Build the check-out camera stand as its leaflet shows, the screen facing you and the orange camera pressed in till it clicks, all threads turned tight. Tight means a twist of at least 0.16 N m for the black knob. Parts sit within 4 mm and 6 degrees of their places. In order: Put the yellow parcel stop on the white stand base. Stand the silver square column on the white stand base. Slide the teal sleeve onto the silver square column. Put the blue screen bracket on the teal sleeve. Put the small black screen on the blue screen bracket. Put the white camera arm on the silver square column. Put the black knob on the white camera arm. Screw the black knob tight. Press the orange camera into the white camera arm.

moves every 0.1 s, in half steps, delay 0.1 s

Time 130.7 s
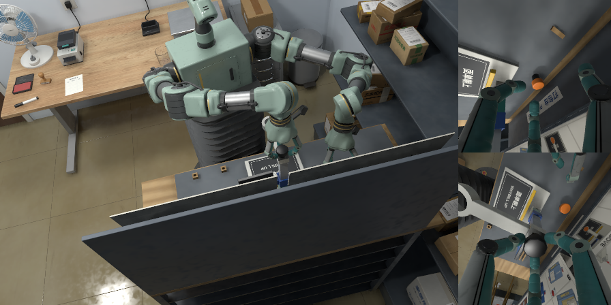C555 R512734413502600500512500401037t500474647i524513647m477514647e443686430 L557773418486591460595500468073t500583646i521487647m478487647e587741505

R496498501502608499500t500506498i492496497m505497497
R497498503502634499500t500515495i482490492m514491493
R497498503502644499500t500517493i479488490m516489491
R495498504502648499500e506516494
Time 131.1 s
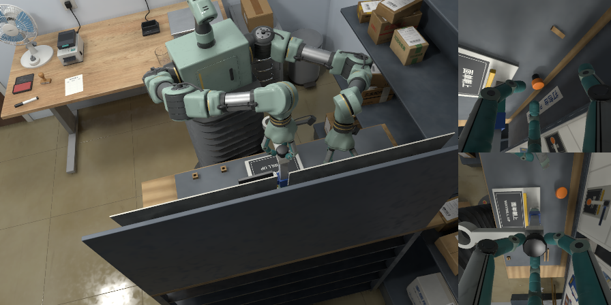C555 R512734413502600500456501410034t500475647i522513647m480513646e443687429 L557773418486591460595500468073t500583646i521487647m478487647e587741505

R494498502502648499500
R494498502502650499500
R496498501502648499500t500516493i480487489m517489490
R496498501502634499500t500515494i481488491m516489492
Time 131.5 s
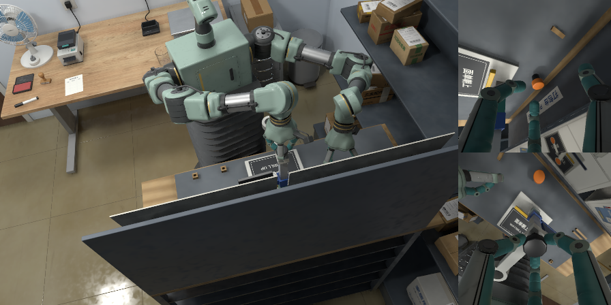C555 R512734413502600500404502472033t500476646i522513647m480513646e443688428 L557773418486591460595500468073t500583646i521487647m478487647e587741505

R496498501502620499500
R494498502502608499500
R494498502502602499500
R494498502502600499500
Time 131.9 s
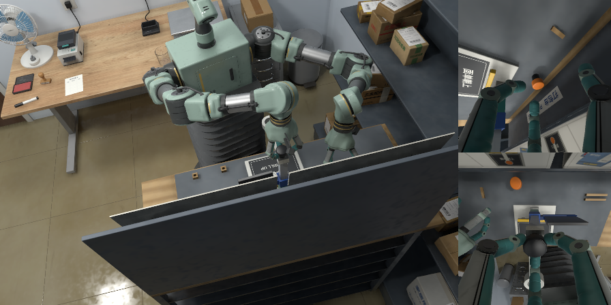C555 R512734413502600499407502538033t500475647i522513647m480513646e443689428 L557773418486591460595500468073t500583646i521487647m478487647e587741505

R494498502502600499500
R494498502502600499500t500518492i479486488m518488490
R494498502502600499500t500515494i482487491m516489492e509516497
R494498502502600499500t500517492i480486489m518488490
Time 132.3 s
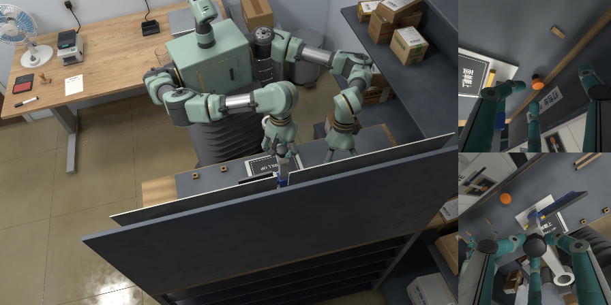C555 R512734413502600499447502585033t500475647i522513647m480512646e443691427 L557773418486591460595500468073t500583646i521487647m478487647e587741505

R494498502502602499500t500520491i477484487m521487488
R494498502502602499500t500522490i475483485m523485486
R494498502502602499500
R494498502502600499500
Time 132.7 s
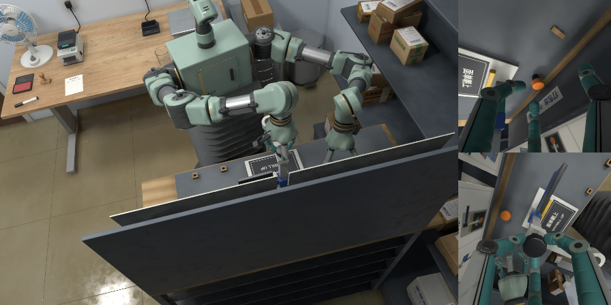C555 R512734413502600499501501600033t500475646i522512647m480512646e443692426 L557773418486591460595500468073t500583646i521487647m478487647e587741505

R494498502502600499500t500521490
R494498502502600499500
R494498502502600499500
R494498502502600499500
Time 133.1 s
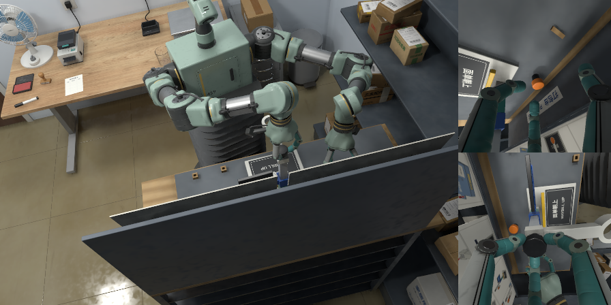C555 R512734413502600499553500585033t500476646i522513647m480512646e444694426 L557773418486591460595500468073t500583646i521487647m478487647e587741505

R494498502502600499500e511518496
R494498502502600499500
R494498502502600499500
R494498502502600499500
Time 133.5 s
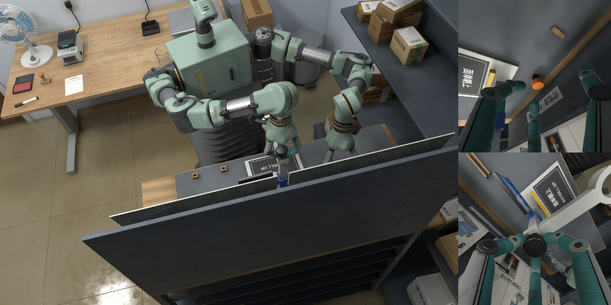C555 R512734413502600499587499550033t500476646i523511647m481513646e444695425 L557773418486591460595500468073t500583646i521487647m478487647e587741505

R495498504502598499500i473485485m519483487
R495498504502582499500i471487485m517482488
R495498504502562499500i469489484m515481488
R496498501500482500500i467491484m512480489
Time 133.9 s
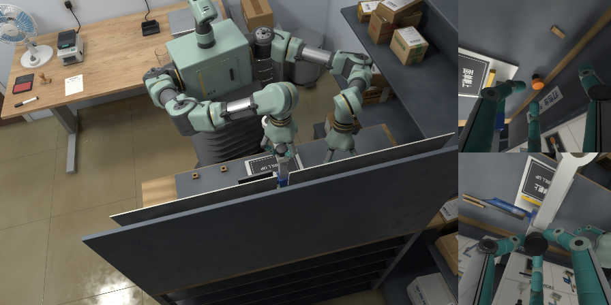C555 R512734413502600500600498502033t500476646i528507647m486515645e445697425 L557773418486591460595500468073t500583646i521487647m478487647e587741505

R496498501i466494484m511478489
Rm511476489
hold
Rt501521490m517478487
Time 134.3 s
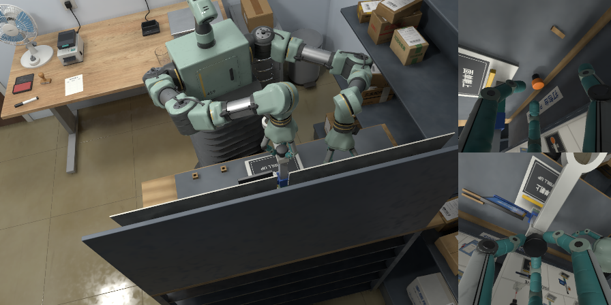C555 R512734413501600500599499515032t500476646i524510646m481514645e445696425 L557773418486591460595500468073t500583646i521487647m478487647e587741505

Rt501513495i481493492m511487493 L492502496
Rt500502499i497499499m502498499 L481510483
R496496501t500499500i501500500m499501500 L466524463
R496494501t500498500i502501500m498501500 L448540442
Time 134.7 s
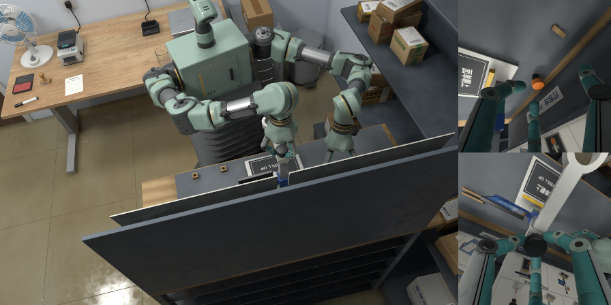C555 R512734413502600500599499515035t500475646i525510647m481515646e445696425 L556774416486591460595500468073t500583646i521487647m478487647e586742504

R494492502t500497500i502502500m497501500 L433556424
R494490502t500494500i504504500m494502500 L420566411
R494484502t500490500i507506500m490503501 L416570406
R492470501i505505500 L420568411
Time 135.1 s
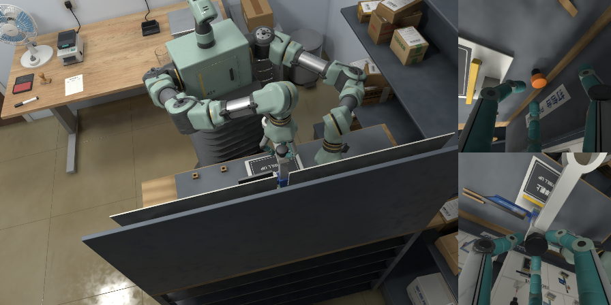C555 R512733413501600500599499514044t500470646i528513647m476517646e445696425 L545783404486591460595500468073t500583646i521487647m478487647e580746493

R476458498i503504500 L431560423
R440452485m497501500 L445546441
R398456474m498500500 L461530461
R362468462 L476514479
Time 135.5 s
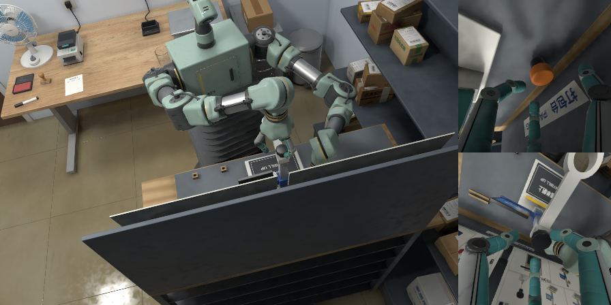C555 R505726411501600500599499514057t500463646i532518647m469519647e439691425 L534794391486591460595500468073t500583646i521487647m478487647e567752479

R345478457
R349488455 L493500498
R366492462
R397494472 L501498504
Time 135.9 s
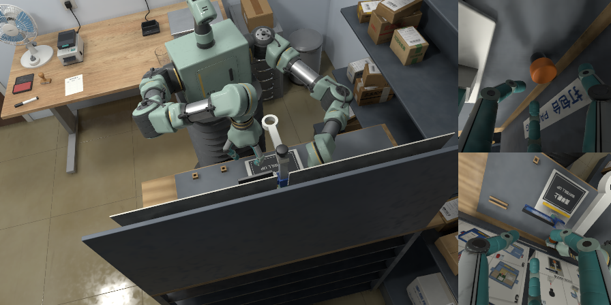C555 R484724404502600500599498514058t500463646i532518647m468518647e421690420 L533795389486591460595500468073t500583646i521487647m478487647e566753478

R428494483
R461496492
hold
hold
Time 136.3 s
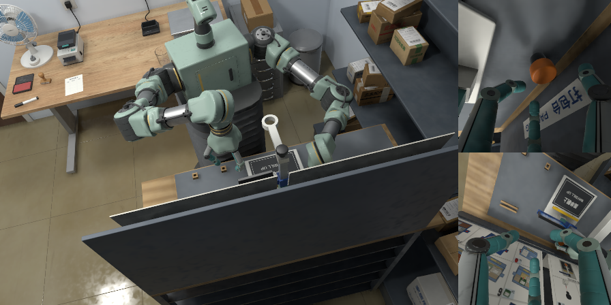C555 R472723401502600500599498514058t500463646i532518647m468518647e408690418 L533795390486591460595500468073t500583646i521487647m478487647e566753479

hold
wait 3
R501496504
hold
hold
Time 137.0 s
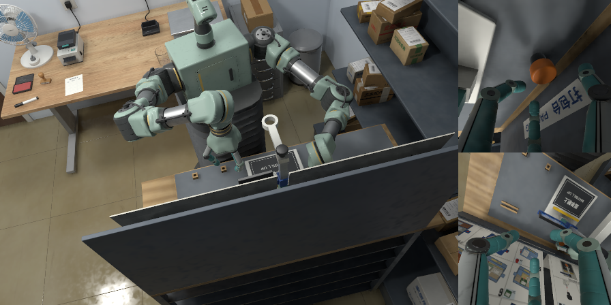C555 R472723401502600500599498514058t500463646i532518647m468518647e408689418 L533795390486591460595500468073t500583646i521487647m478487647e566753479

hold
hold
L497514503t500485501i495503500m505503500
L497532503500498500500
L497544503t500486500i495503500m505503500
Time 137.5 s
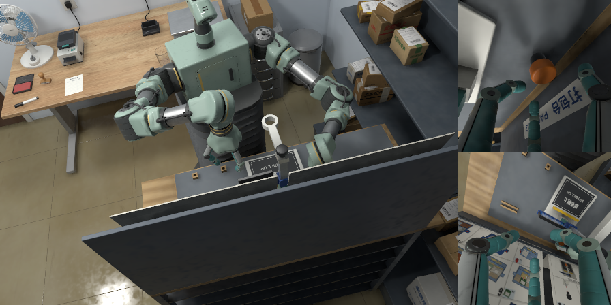C555 R473723401502600500599499514058t500463646i532518647m468518647e408689418 L533795390486591460595500468069t500580647i521488647m479488647e566753479

L499544503t500488499i495503499m505503499
L499528503t500488500i495503500m505503500
Lt500489500i495503500m504503500
Lt500492500i496503500m504503500
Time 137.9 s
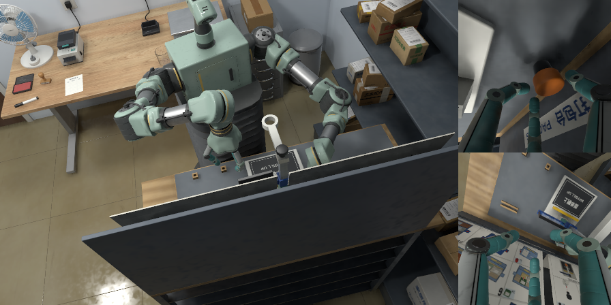C555 R473723401502600500599498514058t500463646i532518647m468518647e408689418 L533802390487591460595500469046t500560647i514492647m485491647e566757479

Lt500499500i495503500m505503500
Li495503500m505503500
Li495503500m505503500
Li495503500m505503500
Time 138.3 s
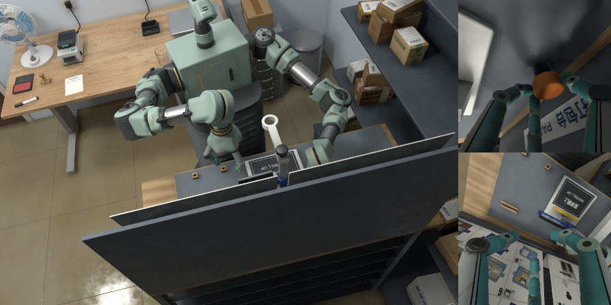C555 R473723401502600500599498514058t500463646i532518647m468518647e408689418 L533803390487591460595500469035t500556647i509495647m490495647e565758479

Lt500498500i498501499m502501499
Lt500486499i485508490m514508490
Lt500473496i474515477m526514478
Lt500465492i467519467m532518468
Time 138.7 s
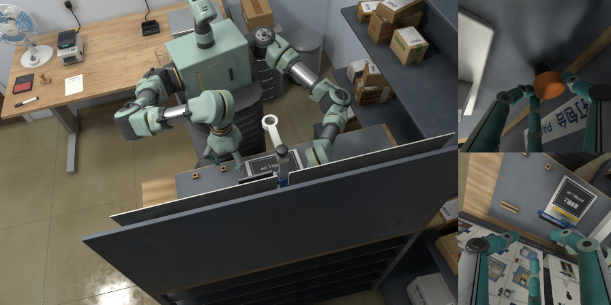C555 R473723401502600500599498514058t500463646i532518647m468518647e408689418 L533803390487591460595500469030t500555647i506497647m494497646e565758479

Li468518468
Lt500466492i467519468m532518470
hold
hold
L498478507
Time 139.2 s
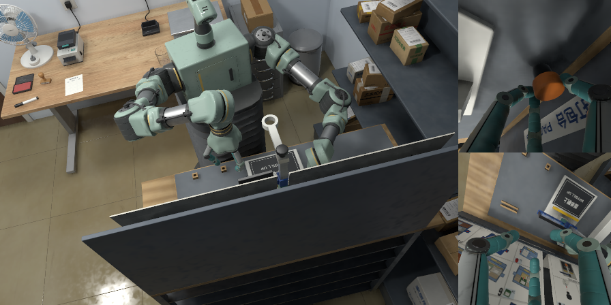C555 R473723401502600500599498514058t500463646i532518647m468518647e408689418 L533803390487591460595500469027t500552646i505497646m495497645e565758479

L498458513502498499500
L498434530502496499500
L498420547502492499500
L497406571502488499500
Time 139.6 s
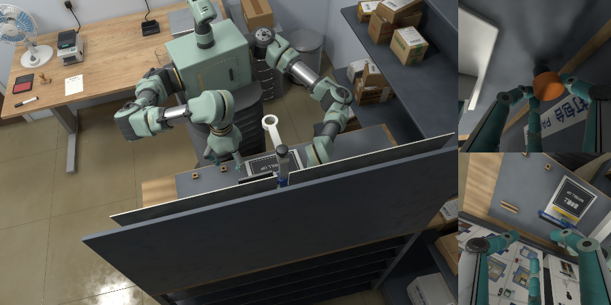C555 R473723401502600500599498514058t500463646i532518647m468518647e408689418 L533797392487591460595500470027t500552646i505497646m495497645e568753481

L499394587502484499500
L499384600502482499500
L496380605502482499500
L494376604502482499500
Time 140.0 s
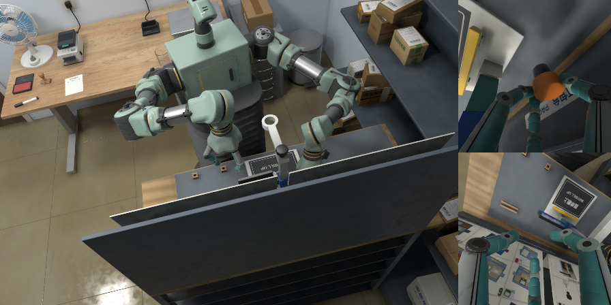C555 R473723401502600500599498514058t500463646i532518647m468518647e408689418 L533780406491591460598500478027t500552646i505497646m495497645e576743487

L489374601504480499500
L479372598504480499500
L467370594504478499500
L455370590502478499500
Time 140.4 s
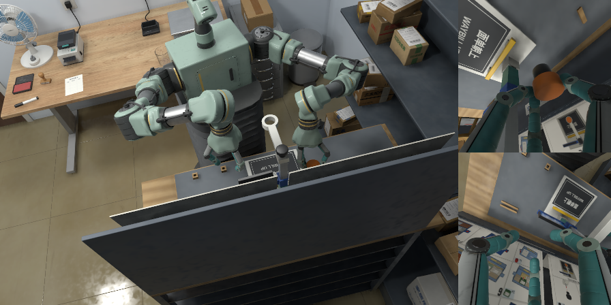C555 R473723401501600500599499514058t500463646i532518647m468518647e408689418 L531760421497591460599499489027t500552646i505497646m495497645e580730491

L446370582502478499500
L435370576502478499500
L424372569502476499500
L409384568501476497500
